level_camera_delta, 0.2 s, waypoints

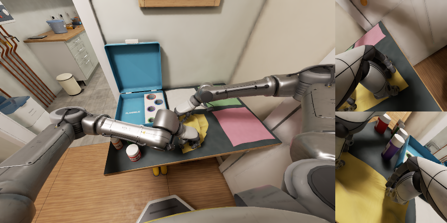R 79 522 415, -3 100 0, -99 -2 -17, 0, tips 18 47 130, 24 61 134, 6 63 134, -12 61 132. L 103 521 263, 2 100 0, -99 2 -17, 30, tips 14 -23 134, 25 -72 135, 7 -66 136, -12 -63 131. Base. Head -12 46. Camera 538, 0 72 70, 100 0 0

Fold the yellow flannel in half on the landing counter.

R501503500500500499500t500508497i499490497m500496499r500499500 L499505500500500500470t502476495i499511497m500507497r500500500 B500500500
